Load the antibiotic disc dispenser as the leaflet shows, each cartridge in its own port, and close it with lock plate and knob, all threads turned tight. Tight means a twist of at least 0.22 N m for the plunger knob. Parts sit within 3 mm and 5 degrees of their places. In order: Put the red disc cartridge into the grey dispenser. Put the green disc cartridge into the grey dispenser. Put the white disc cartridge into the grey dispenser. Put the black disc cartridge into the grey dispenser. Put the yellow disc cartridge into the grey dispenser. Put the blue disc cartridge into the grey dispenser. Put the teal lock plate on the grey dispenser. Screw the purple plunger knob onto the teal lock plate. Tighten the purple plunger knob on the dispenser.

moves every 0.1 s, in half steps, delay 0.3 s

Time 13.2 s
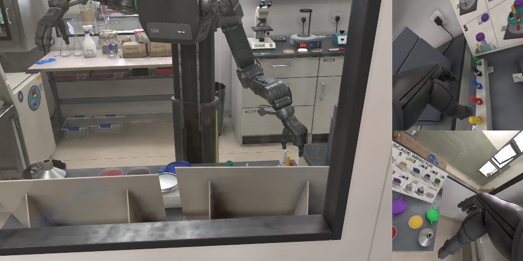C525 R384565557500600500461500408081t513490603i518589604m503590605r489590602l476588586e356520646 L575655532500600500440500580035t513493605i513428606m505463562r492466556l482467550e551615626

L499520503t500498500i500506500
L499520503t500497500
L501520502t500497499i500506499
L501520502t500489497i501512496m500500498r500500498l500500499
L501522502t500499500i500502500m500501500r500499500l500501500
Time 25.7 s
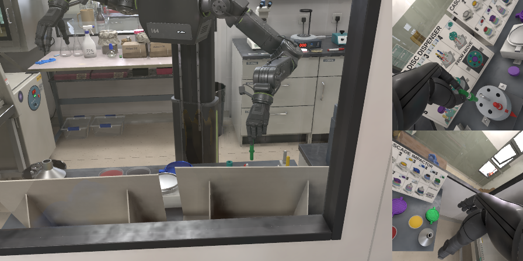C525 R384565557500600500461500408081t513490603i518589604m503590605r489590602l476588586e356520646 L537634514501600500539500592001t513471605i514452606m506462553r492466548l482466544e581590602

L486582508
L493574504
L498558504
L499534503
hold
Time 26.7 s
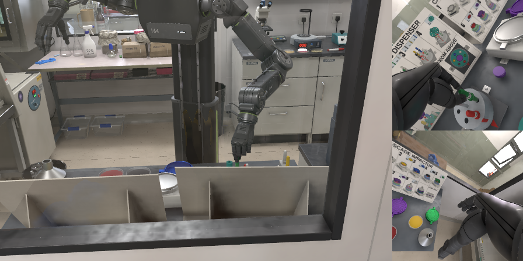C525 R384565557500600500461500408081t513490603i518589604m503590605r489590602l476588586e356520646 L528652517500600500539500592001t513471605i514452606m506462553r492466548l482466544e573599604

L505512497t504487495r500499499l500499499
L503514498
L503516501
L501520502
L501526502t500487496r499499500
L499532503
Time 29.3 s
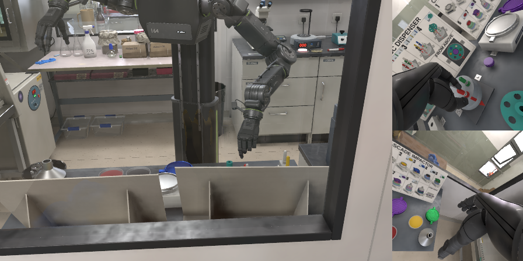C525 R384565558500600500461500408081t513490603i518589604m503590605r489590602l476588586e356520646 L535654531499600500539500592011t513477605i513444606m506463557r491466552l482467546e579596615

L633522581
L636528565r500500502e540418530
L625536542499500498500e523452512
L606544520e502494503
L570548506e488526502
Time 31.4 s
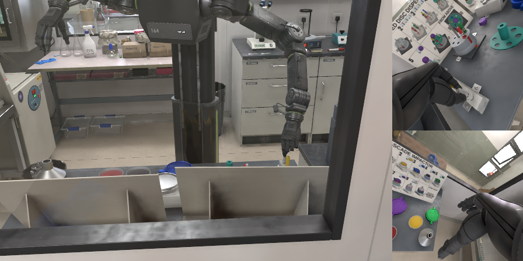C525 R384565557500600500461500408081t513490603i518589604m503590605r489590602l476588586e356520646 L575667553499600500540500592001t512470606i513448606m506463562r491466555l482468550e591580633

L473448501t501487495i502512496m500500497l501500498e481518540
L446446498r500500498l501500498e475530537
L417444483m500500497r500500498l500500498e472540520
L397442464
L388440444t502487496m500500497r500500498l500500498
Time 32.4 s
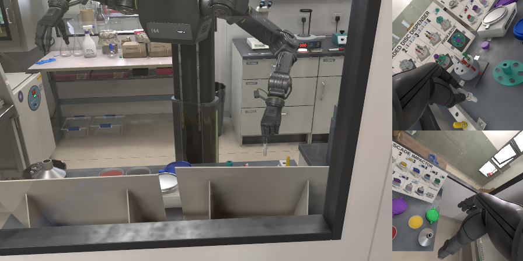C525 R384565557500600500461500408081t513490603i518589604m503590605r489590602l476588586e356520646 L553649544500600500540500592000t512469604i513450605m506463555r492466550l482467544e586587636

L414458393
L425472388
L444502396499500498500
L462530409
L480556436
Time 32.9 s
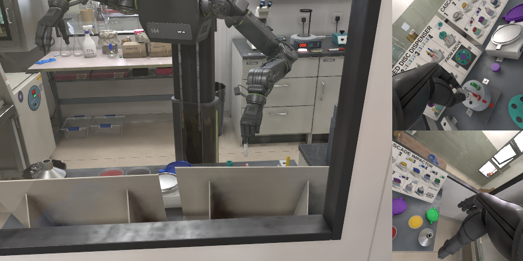C525 R384565557500600500461500408081t513490603i518589604m503590605r489590602l476588586e356520646 L534639525500600500540500592000t512468604i513449605m506462553r492465548l482466543e580595614

L493568460498500501500
L499566482
L502556495
L503536501
hold
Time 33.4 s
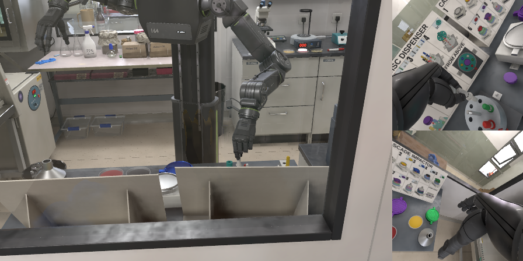C525 R384565557500600500461500408081t513490603i518589604m503590605r489590602l476588586e356520646 L528647510501600501539499592000t512468604i513449605m506462553r492465548l482466543e570599598

hold
hold
L499500503
hold
hold
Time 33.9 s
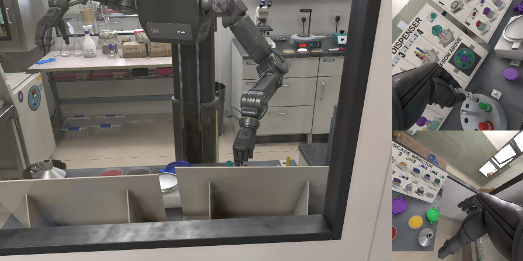C525 R384565557500600500461500408081t513490603i518589604m503590605r489590602l476588586e356520646 L528653509500600500540500592000t512468604i513449605m506462553r492465548l482466543e568601598

hold
hold
L499498503
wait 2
L502504503495500503500
L505508504492500507500
L505512504492500507500
L504514502
L502518503
L502522503
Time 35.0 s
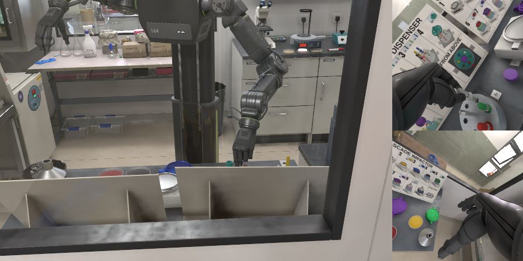C525 R384565557500600500461500408081t513490603i518589604m503590605r489590602l476588586e356520646 L528653509499600499539502592000t512468604i513449605m506462553r492465548l482466543e568601599

L501526502
L501530502
L499532503
L499528503
L499518503
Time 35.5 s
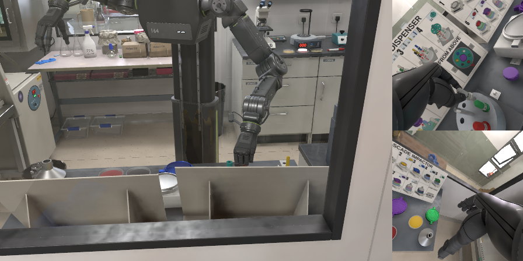C525 R384565557500600500461500408081t513490603i518589604m503590605r489590602l476588586e356520646 L528657509497600496539504592000t512468604i513449605m506462553r492465548l482466543e567602600

L501508502
hold
hold
Lt502491497i501509497r500499499l500499500
L501498502t501497499i501503499r500499500
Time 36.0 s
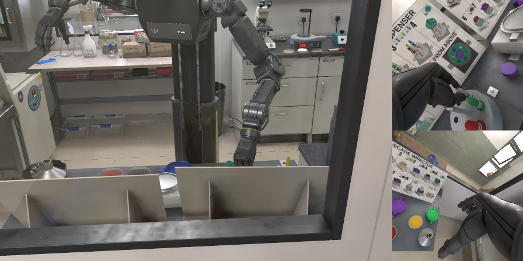C525 R384565557500600500461500408081t513490603i518589604m503590605r489590602l476588586e356520646 L528662509497600496539505592000t512468604i513449605m506462553r492465548l482466543e566604600

Lt500501500i500499500r500501500l500501500
L501494502t500501500i500499500r500501500l500501500
L499484503t500502500i500499500
L501466502t500502500i500498500
L504440502t500506500i500495500m500500501r500500501l501500501
L513420502t500506500i499496500m500501505r500500503l501500503e525482500
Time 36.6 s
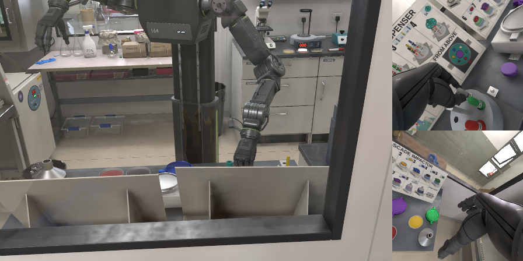C525 R384565557500600500461500408081t513490603i518589604m503590605r489590602l476588586e356520646 L528662509497600496539504592003t512470605i513448605m506462553r492465548l482466543e566604600

L541424504502500499500i499499500r500501503
L574442504i500501500m499500505r500501505l500501504
L607474506503500498500m499499503
L628502508m500499503r500500503l500500503
L640522508502500496500m500500502
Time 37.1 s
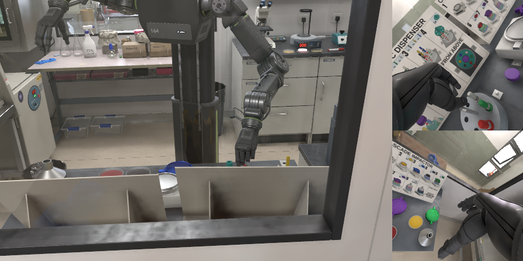C525 R384565557500600500461500408081t513490603i518589604m503590605r489590602l476588586e356520646 L530652509497600496539504592011t512476605i512443605m506463556r492466550l482467545e570601601

L642534507r500500502
L642542507502500496500m500500501l500500501
L636548508m500500501
L612558508
L586562506501498497500
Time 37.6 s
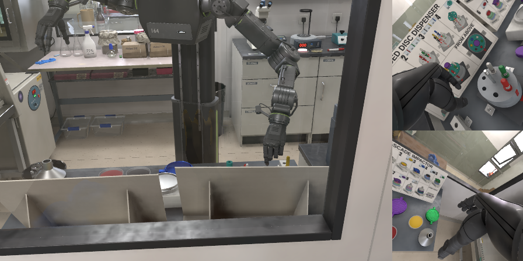C525 R384565557500600500461500408081t513490603i518589604m503590605r489590602l476588586e356520646 L554651511498600498540502592011t512477605i513444605m505463560r492467555l482467549e580592603

L551560505m500501501
L525552504
L506534503
hold
L499506503
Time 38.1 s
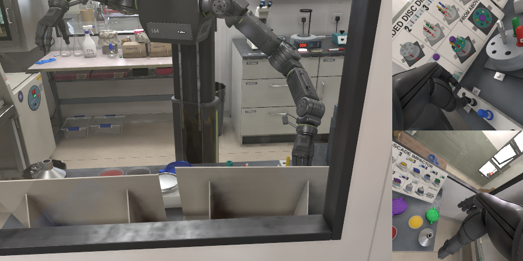C525 R384565557500600500461500408081t513490603i518589604m503590605r489590602l476588586e356520646 L575662511499600499539501592011t512477605i513444605m505463561r492467556l482467550e579592601

hold
hold
hold
L498500501t501497500i500503500
L500502500t500494500i500505500
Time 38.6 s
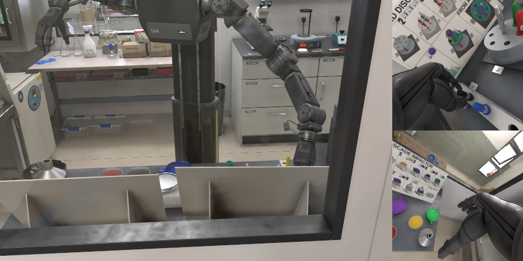C525 R384565557500600500461500408081t513490603i518589604m503590605r489590602l476588586e356520646 L576667512500600500539500592010t512477605i513444605m505464562r492467556l482467550e576594599

Li500505500
Lt500495500i500506500
L499498503t500495500i500506500
L499496503t501498499i501503499
L499488503t501493497i501507497m500500499r500499499l501500499
L499476503t501488495i502511495m500500497r500500497l501500498
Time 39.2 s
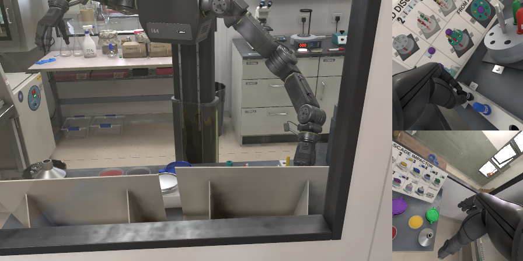C525 R384565557500600500461500408081t513490603i518589604m503590605r489590602l476588586e356520646 L576668511500600500539500592002t512472605i513450606m505464562r492467556l482467550e576595599

L499460503t501487496i502511496
L496450505m500500497l500500498
L476448507i502511496m500500497r500500498l500500498
L451450511t501489496r500500498
L418452517m500500497r500500498l501500498
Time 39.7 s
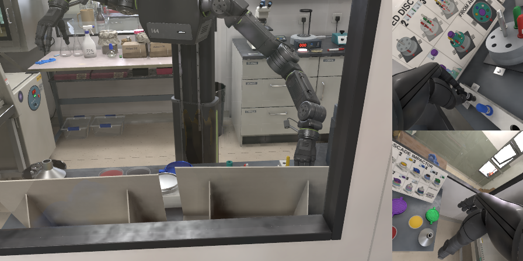C525 R384565557500600500461500408081t513490603i518589604m503590605r489590602l476588586e356520646 L576664511500600499539500592001t513470604i514451605m505464559r492467553l483467548e578593600

L394454521
L379456525m500500498r500500498l500500498
L372460526m500500498r500500498
L379470525
L394484521
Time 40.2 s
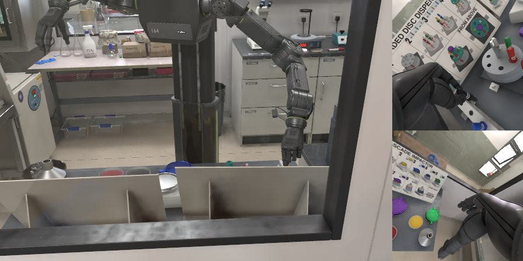C525 R384565557500600500461500408081t513490603i518589604m503590605r489590602l476588586e356520646 L564655513501600499539500592001t513470604i514451605m505463555r492467551l483467545e582590605

L424502516m500499499r499499499l500499499
L455512510
L476516507
hold
Lr500499499l500499499
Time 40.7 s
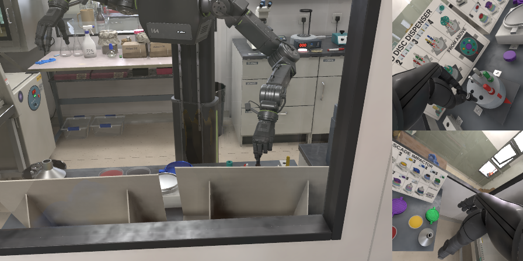C525 R384565557500600500461500408081t513490603i518589604m503590605r489590602l476588586e356520646 L543651517500600499539500592001t513470604i514451605m506463553r492466548l482466544e580594607

L499500503
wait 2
L504504502497500502500
L504508502495500503500
L504512502494500501500
L501514502
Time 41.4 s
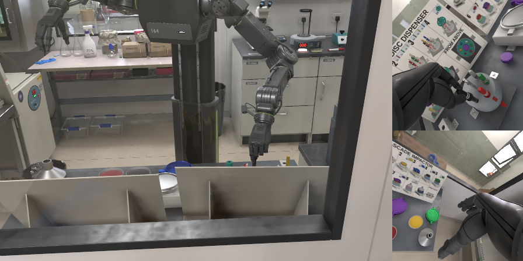C525 R384565557500600500461500408081t513490603i518589604m503590605r489590602l476588586e356520646 L541653518500600499539501592001t513470604i514451605m506462553r491465547l482465543e578595607

L501518502
L501522502498500501500
L501528502
L499530503
L501530502
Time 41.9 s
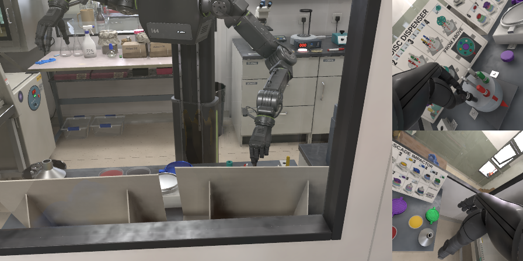C525 R384565557500600500461500408081t513490603i518589604m503590605r489590602l476588586e356520646 L542656517499600497539503592001t513470604i514451605m506462553r491465547l482465543e577596608

L499528503
hold
hold
L501502502t502489497r500499500
hold
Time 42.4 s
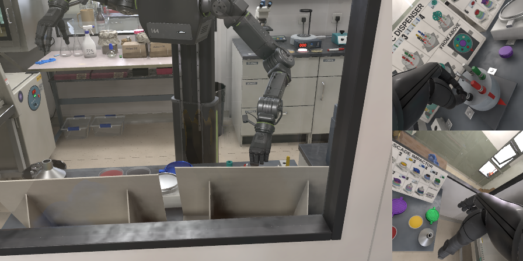C525 R384565557500600500461500408081t513490603i518589604m503590605r489590602l476588586e356520646 L542662517499600496539504592001t513470604i514451605m506462553r491465547l482465543e576598608

hold
Lt502492497i501509497
L501498502t500497499i500503499
Lt500501500i500499500
L501496502t500501500i500499500
L499486503t500502500i500498500
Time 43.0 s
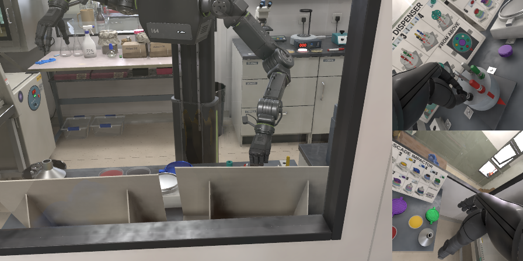C525 R384565557500600500461500408081t513490603i518589604m503590605r489590602l476588586e356520646 L542662517499600496539504592001t513471604i514451605m506462553r492464547l482465543e575599608

L503474505t500502500i500498500
L519462517500502500500t500504500i500496500e522482515
L542458534502504499500m500501502r500500501l500500501
L568468556502506499500m500500504r500501503l500502504
L589484572503508498500i499499500m500500505l500501503
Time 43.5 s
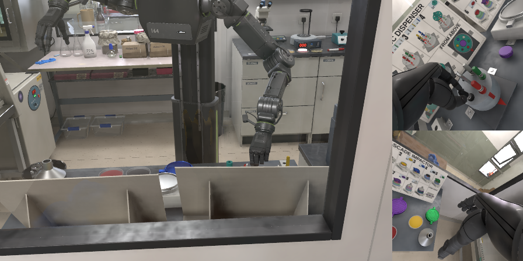C525 R384565557500600500461500408081t513490603i518589604m503590605r489590602l476588586e356520646 L542660518499600496539504592006t513473604i513448605m506462553r492464547l482465543e576598608

L600500579503508498500t500501500r500501506l501501505
L605508581503508498500m500499503r500501504
L606516582503508498500m500500502r500501504l501501503e539444553
L602524578r500500502
L583534566502506499500m500500502l500500501
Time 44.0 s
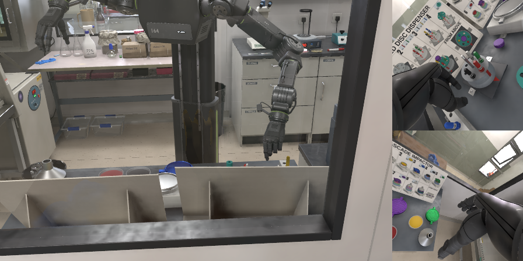C525 R384565558500600500461500408081t513490603i518589604m503590605r489590602l476588586e356520646 L557656529499600498543502590010t513476604i513445606m506463558r492466552l482467547e586589616

L563546550502504499500
L537548529502504499500
L519544517m500500501
L507528505
L502514503m500501501
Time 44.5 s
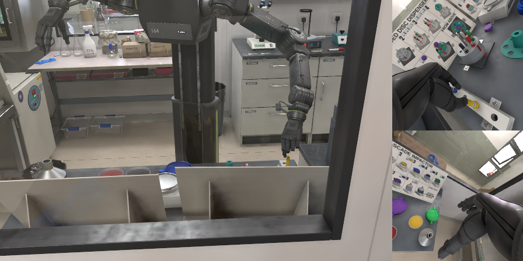C525 R384565558500600500461500408081t513490603i518589604m503590605r489590602l476588586e356520646 L574662542500600499547501588011t513477604i513445605m506462561r492466555l482467550e590582626

hold
hold
hold
hold
L501502502t500497500i500503500
Lt500495500i501506500
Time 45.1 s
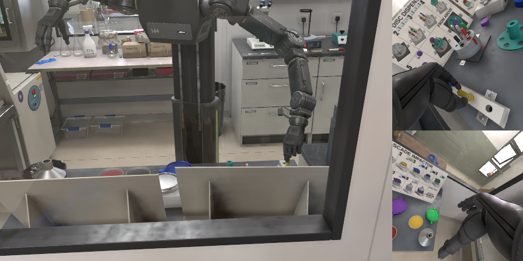C525 R384565557500600500461500408081t513490603i518589604m503590605r489590602l476588586e356520646 L575667543500600500547500588010t513477604i513445605m506463562r492466555l482467550e589585626

L501502502
Lt500496500i501506500
Lt500496500i501506500
Lt500498499i500503499
L501488502t501494498i501507497m500500499r500500499l500500499
L501478502t501489496i501510495m500500497r500500497l500500498
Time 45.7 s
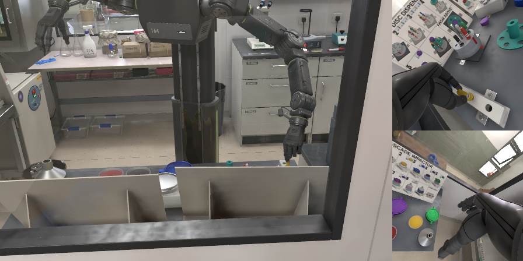C525 R384565557500600500461500408081t513490603i518589604m503590605r489590602l476588586e356520646 L575667543500600500547500588003t513473605i513450606m506463562r492466555l482467550e588585625

L498460501t501488496i502511496l501500498
L496452498t501488496m500500497l501500498
L488450479i502511496m500500497r500500498l501500498
L476454454r500500498l500500498
L456458426m500500497r500500498l500500498
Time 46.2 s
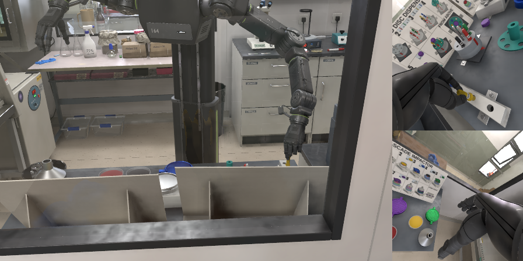C525 R384565557500600500461500408081t513490603i518589604m503590605r489590602l476588586e356520646 L575665543500600500547500588001t513471604i513452605m506463560r492466553l482467548e590583626

L440460406
L424462398m500500498r500500498l500500498
L413462400m500500498l500499498
L403466406
L396470414m500499498r500499499
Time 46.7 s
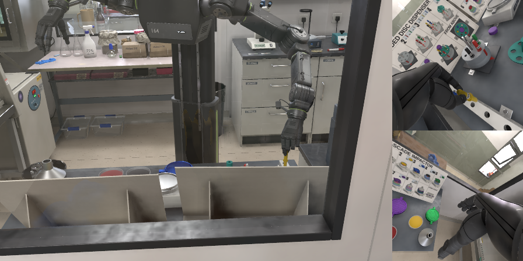C525 R384565557500600500461500408081t513490603i518589604m503590605r489590602l476588586e356520646 L570656533500600500547500588001t513471604i514452605m506463556r492466550l482467545e591580619

L398478429
L406488443
L428504463
L453514478r499499499l500499499
L475516493
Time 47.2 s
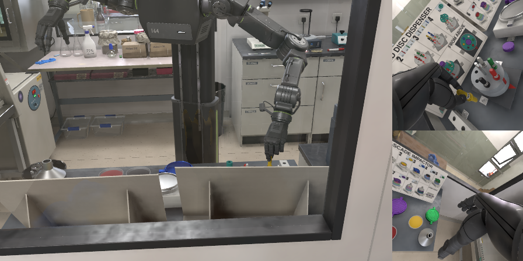C525 R384565557500600500461500408081t513490603i518589604m503590605r489590602l476588586e356520646 L552651515500600500548499588002t513471604i514452605m506462553r492466548l482466544e585584602

hold
L497502502
hold
hold
hold
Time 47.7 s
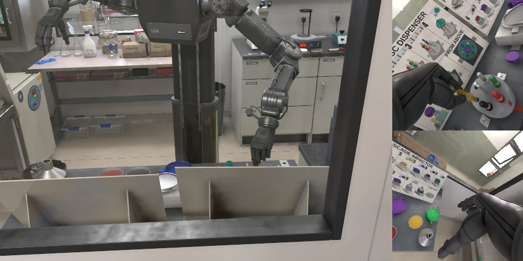C525 R384565557500600500461500408081t513490603i518589604m503590605r489590602l476588586e356520646 L542653510500600500547500588002t513471604i514452605m506462553r491465547l482465543e579590597

L500504500498500501500
L500508500
L500512500
L501514502498500501500
L501518502
L499522503
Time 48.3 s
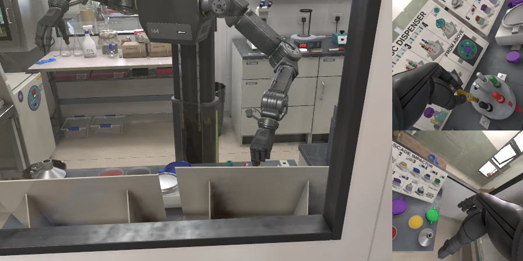C525 R384565557500600500461500408081t513490603i518589604m503590605r489590602l476588586e356520646 L542653509500600499548501588002t513471604i514452605m506462553r491465547l482465543e579590597

L499526503
L499530503
L501530502
L499528503
L499520503
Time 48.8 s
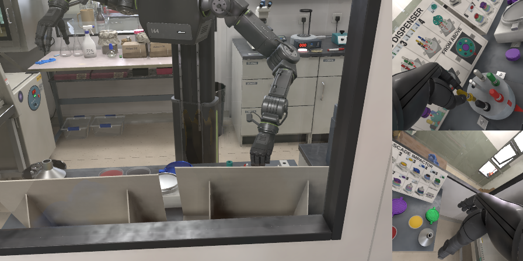C525 R384565557500600500461500408081t513490603i518589604m503590605r489590602l476588586e356520646 L542658509499600499548501588002t513471604i514452605m506462553r491465547l482465543e577592597

hold
hold
hold
hold
L501498502t501492498i501509497
